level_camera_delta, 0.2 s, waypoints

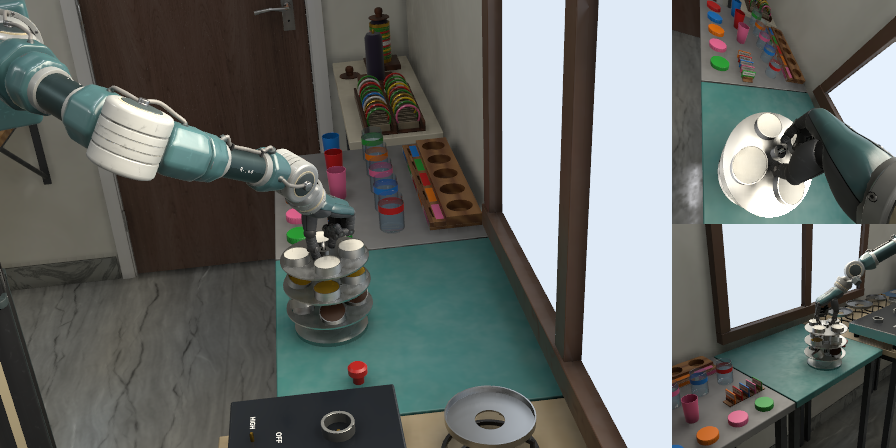R -89 773 1422, -6 100 5, 59 0 81, 19, tips 15 23 125, 15 70 125, 6 44 74, -9 40 66, -22 39 60. Base. Camera 1745, -4 46 89, 100 9 0

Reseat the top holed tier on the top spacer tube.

R500503500500500500501t500500500i500500500m500500500r500500500l500500500 B500500500
